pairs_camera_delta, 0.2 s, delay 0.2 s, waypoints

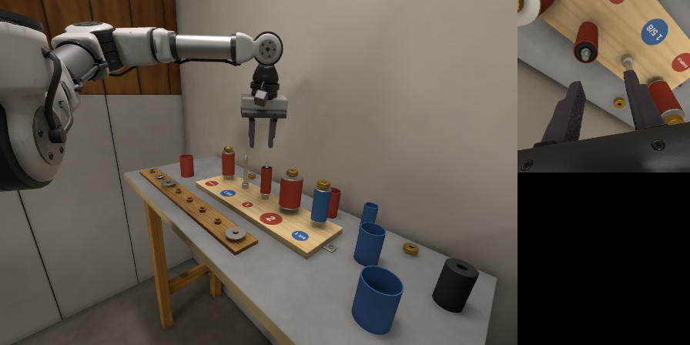R 7 -80 636, -6 87 48, -99 1 -13, 39. Base. Camera 327, 4 -94 -35

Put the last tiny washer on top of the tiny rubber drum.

position x=-78 y=+3 z=+33 rotation rx=-1.6 ry=-5.2 rz=-2.5 grip=+5 | base forward=+0 left=+0 turn_left=+0.0
